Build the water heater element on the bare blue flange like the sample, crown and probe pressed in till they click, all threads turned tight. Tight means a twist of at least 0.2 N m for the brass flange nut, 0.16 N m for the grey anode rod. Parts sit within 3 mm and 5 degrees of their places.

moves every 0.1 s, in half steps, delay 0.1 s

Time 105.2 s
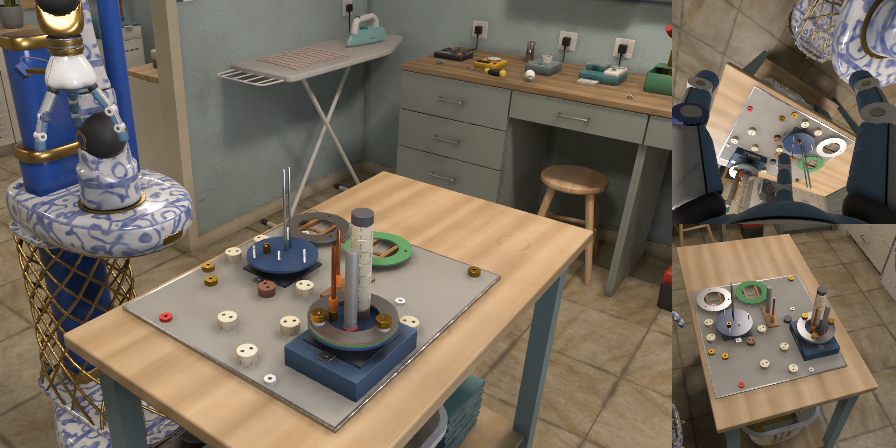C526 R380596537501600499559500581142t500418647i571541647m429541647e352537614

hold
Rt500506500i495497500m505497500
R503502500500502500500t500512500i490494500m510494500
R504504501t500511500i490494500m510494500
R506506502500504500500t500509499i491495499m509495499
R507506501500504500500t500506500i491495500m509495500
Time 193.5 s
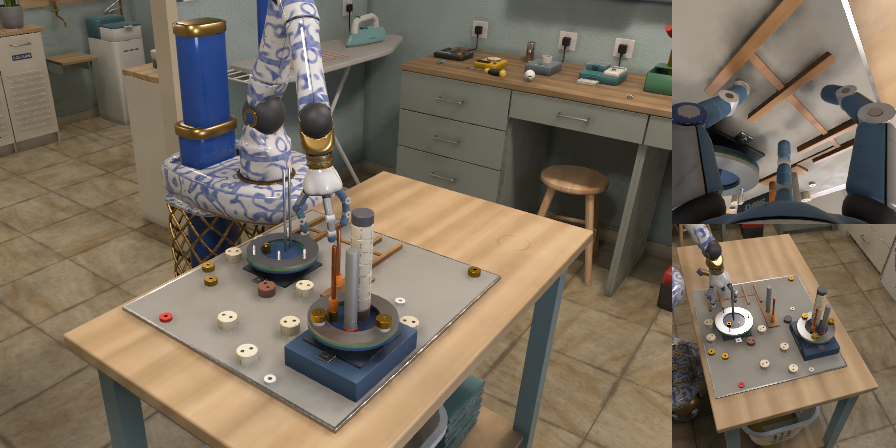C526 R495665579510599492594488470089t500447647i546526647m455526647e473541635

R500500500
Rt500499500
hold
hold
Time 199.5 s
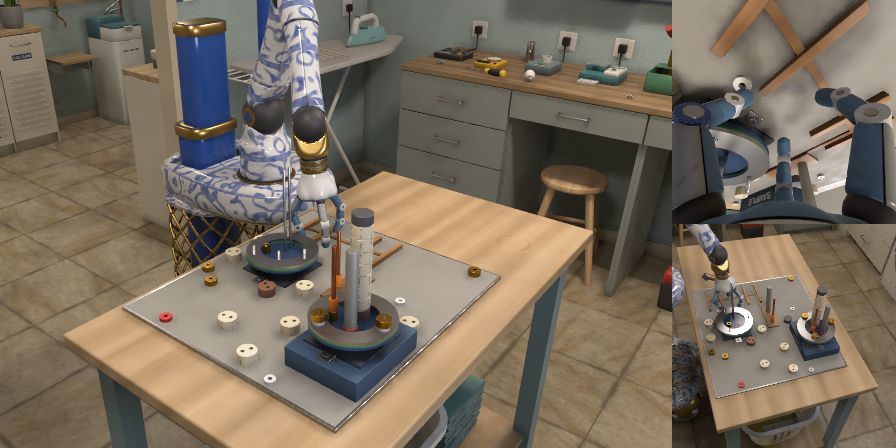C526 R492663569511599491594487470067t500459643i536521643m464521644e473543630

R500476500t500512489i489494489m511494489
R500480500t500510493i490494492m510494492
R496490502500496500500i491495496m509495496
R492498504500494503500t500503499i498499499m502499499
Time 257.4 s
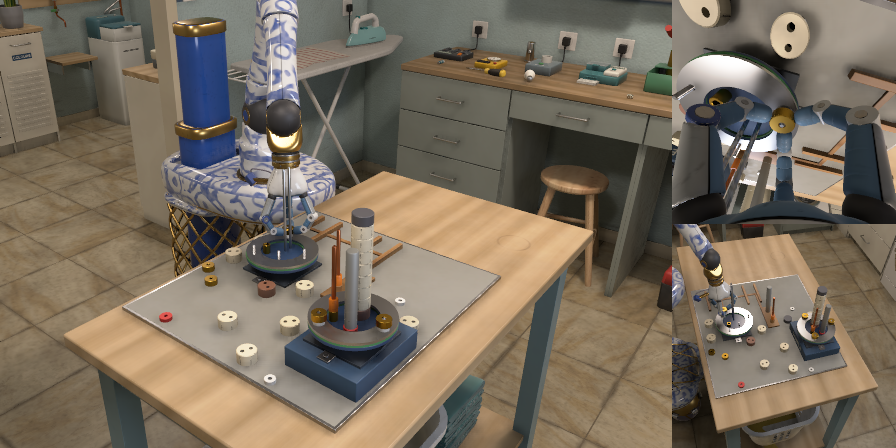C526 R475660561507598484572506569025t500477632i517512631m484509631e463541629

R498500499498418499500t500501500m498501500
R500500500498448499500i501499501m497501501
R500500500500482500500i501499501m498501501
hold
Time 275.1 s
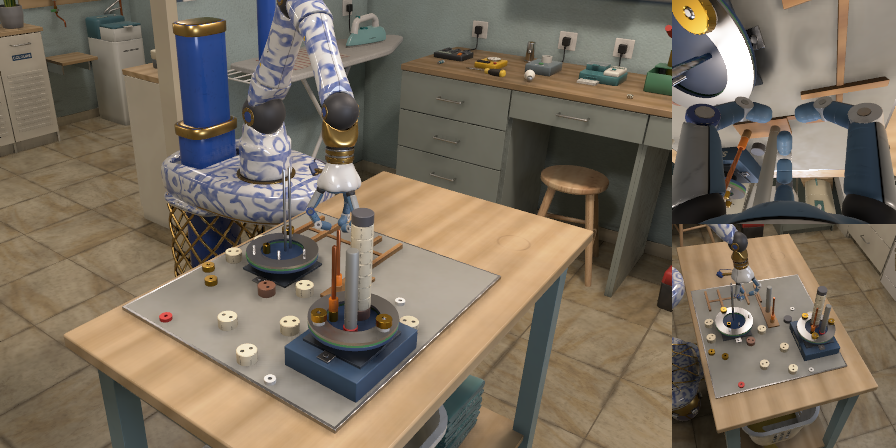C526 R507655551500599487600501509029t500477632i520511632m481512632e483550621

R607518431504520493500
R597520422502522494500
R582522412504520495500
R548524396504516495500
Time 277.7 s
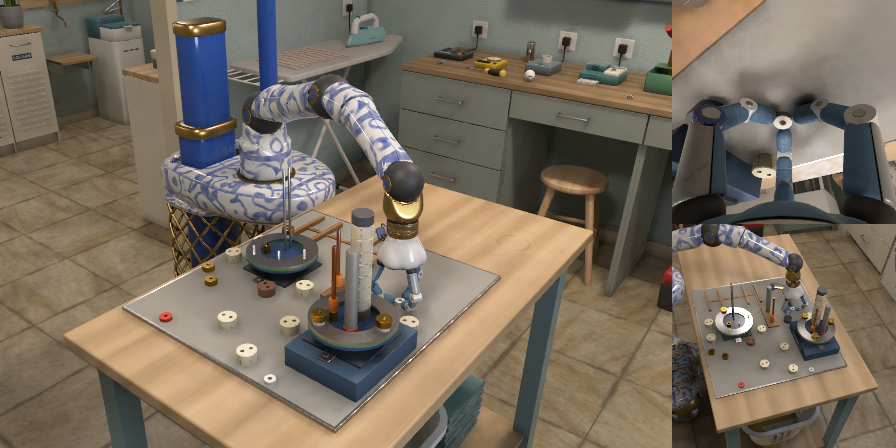C526 R532673512504600492599495486019t500483632i515509632m485509632e496592589

Rt500503501i497499501
Rt500499500i499500500m502499499
Rt500501499i497498498m504498497
Rt500503498i494497496m507496495
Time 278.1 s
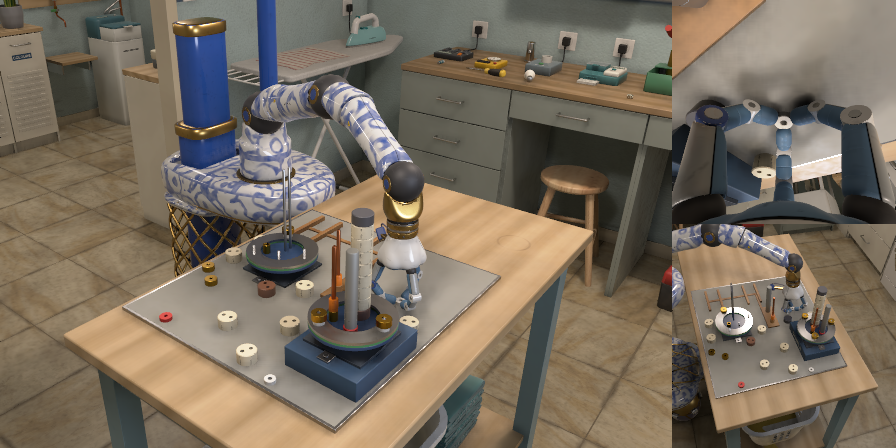C526 R532673512504600492599495486016t500484632i514508632m486508633e496592589

Rt500503498
Rt500504498i494497497
hold
hold
R500476500
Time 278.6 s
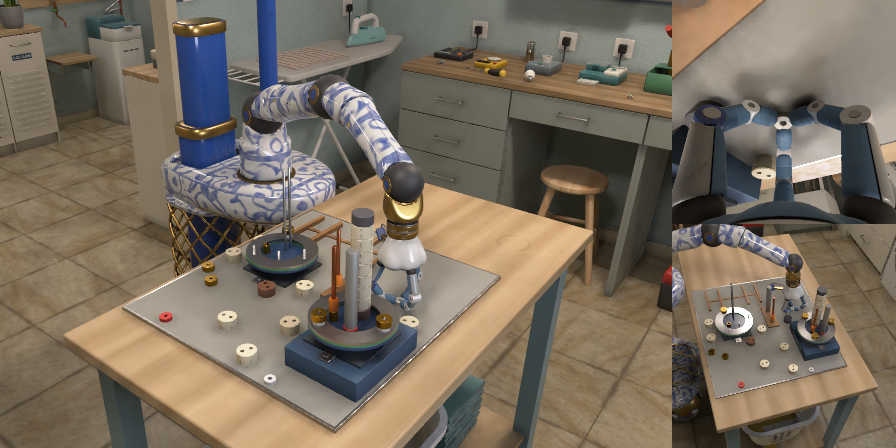C526 R532673512504600492599495486015t500484631i513508631m487507632e496592589

R497452500500498500500
R489432504500494500500
R479420509500486500500
R463410516502474501500
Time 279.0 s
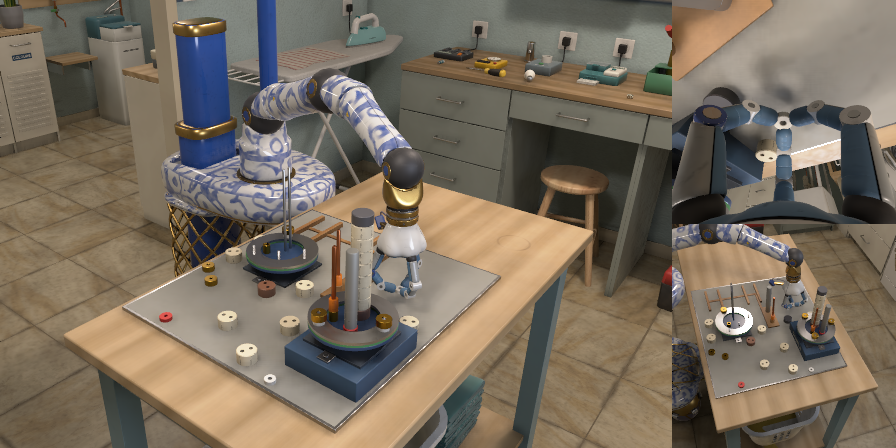C526 R530662513504600492599495489014t500484631i513508631m487507632e494584592

R449402523500464503500
R437402528502460504500
R430410530503458503500i495496497
R421436533504454501500
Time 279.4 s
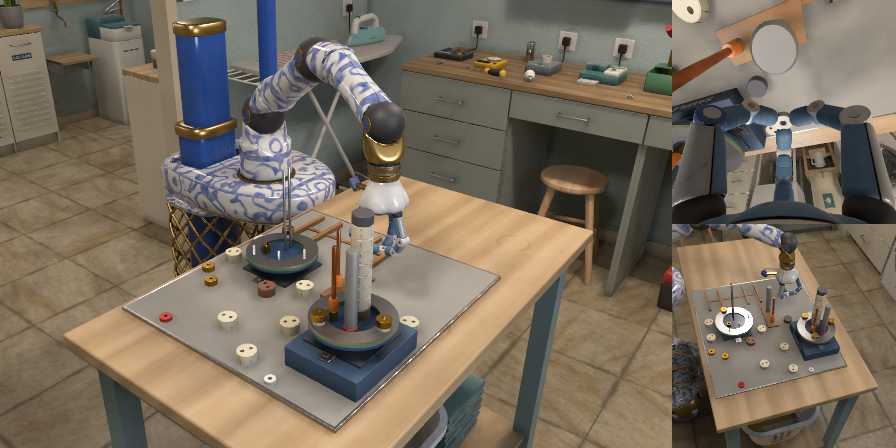C526 R519641518504600493599497516014t500484631i513508631m487507632e485567598

R409464534504452501500
R404502537506456500500
R404534540508462499500
R413558545507474501500
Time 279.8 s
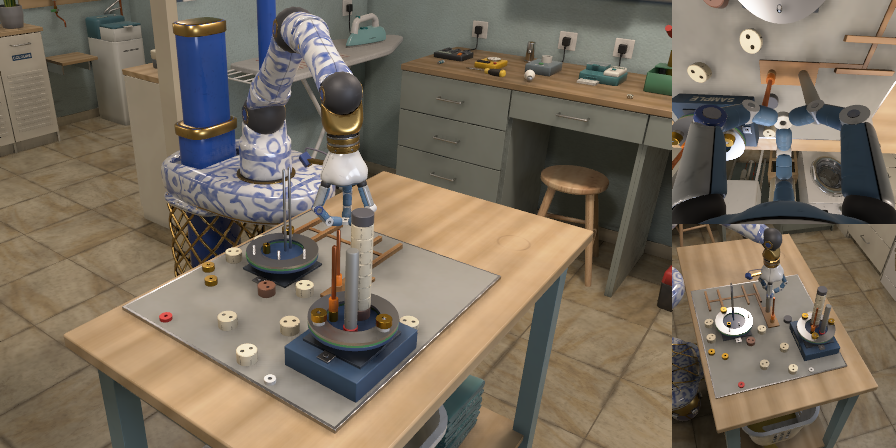C526 R499637526507600497588496548014t500484631i513507631m487507632e472556604

R427572546506484500500
R447566542
R464550530
R483528517
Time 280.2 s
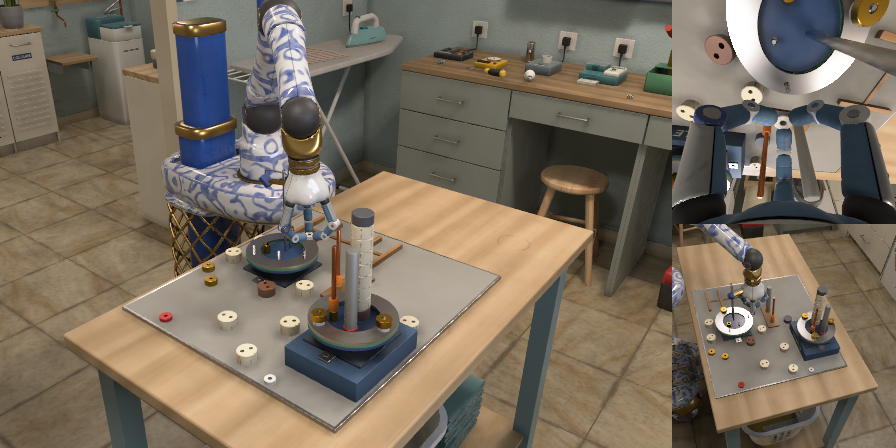C526 R485651535507600501582494557014t500484631i513507631m487507632e467553607

hold
R500500500i494496496m505496497
hold
hold
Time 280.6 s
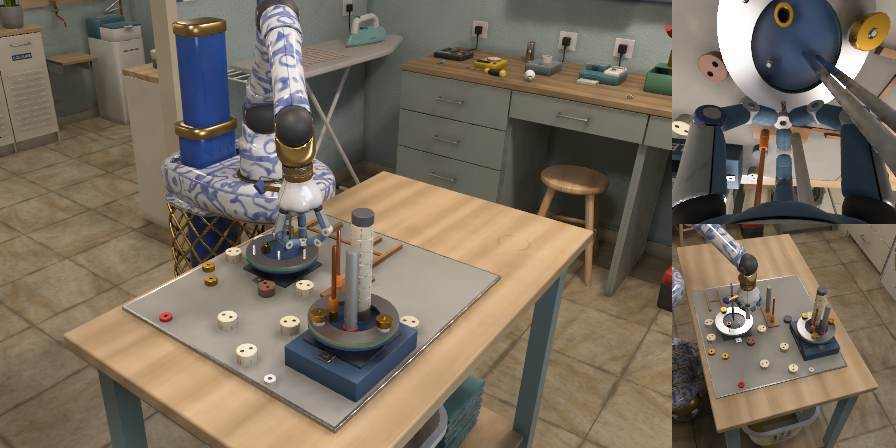C526 R484653536507600501582494556014t500484631i513507631m487507632e467553607

R503504500
R506508502e511504496
R504510501501502498500
R503510500
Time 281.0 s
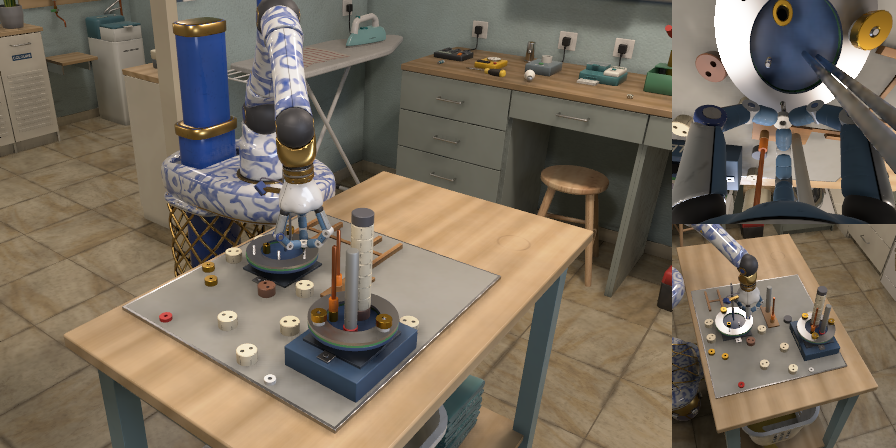C526 R484655537507600501582494556014t500484631i513507631m487507632e468554606

R500512500500500500500
R500510500
R500506500
Rt500504499i495496497m504496498
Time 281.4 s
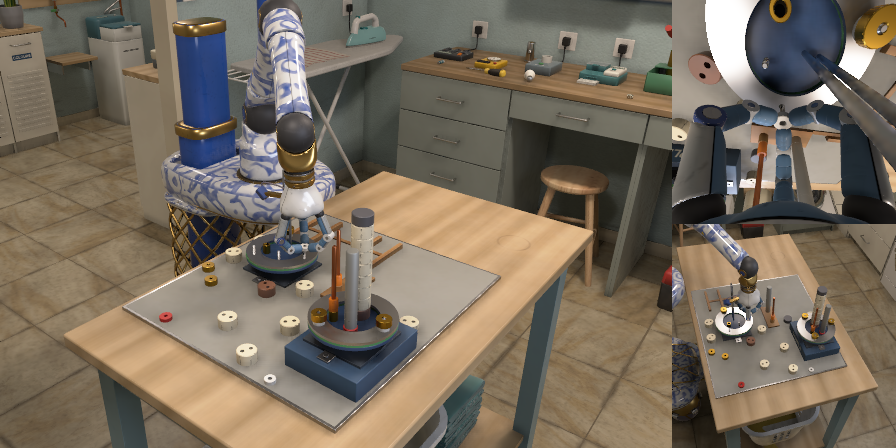C526 R484657536507600501583493556014t500484631i513507631m487507632e468554606

Rt500504498i495496496m505496497
Rt500503499i497497498m503497499
R500502500m502497498
R500516500
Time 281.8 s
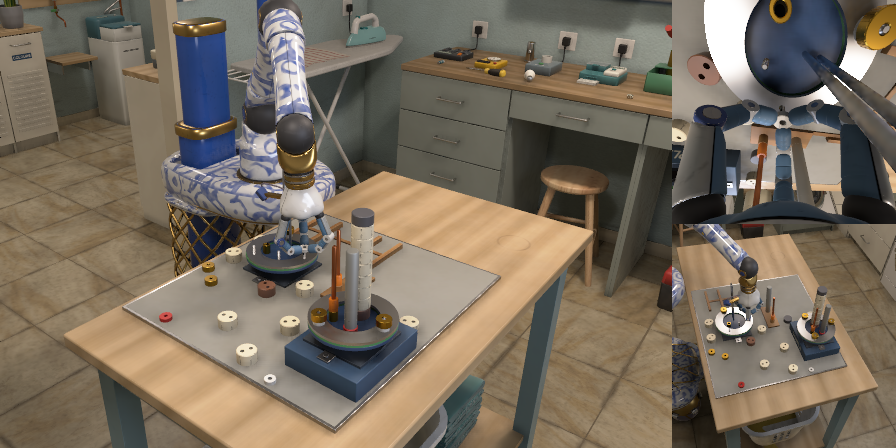C526 R484657536507600501583493556015t500483632i514507632m487507633e468554605

R500530500
R500522500
R500508500
hold
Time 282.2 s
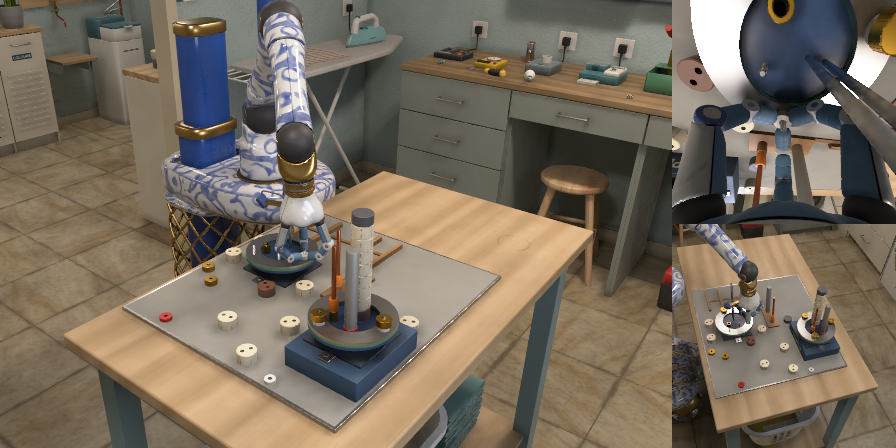C526 R484661537507600502583493556015t500483632i514507632m487506632e469556604

hold
Rt500502499i498499499m502499499
R500498500t500499500i499500500m501500500
R500496500i501500500m499500500
R500492500t500498500i502501500m498501500
